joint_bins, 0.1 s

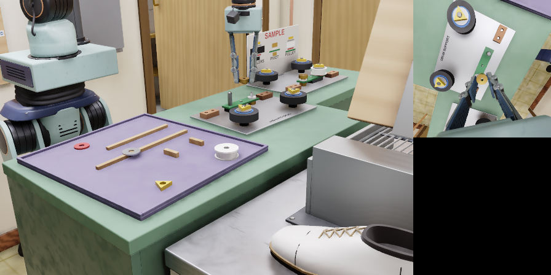R joints -19 41 26 91 -21 54 -74, 463 327 95, 0 0 -100, -80 -60 0, 28. Torso joints 429. Base. Camera 1318 -659 417, -67 65 -36, 71 71 -4

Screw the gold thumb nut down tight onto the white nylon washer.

126 131 127 127 124 126 126 28 128 128 128 128
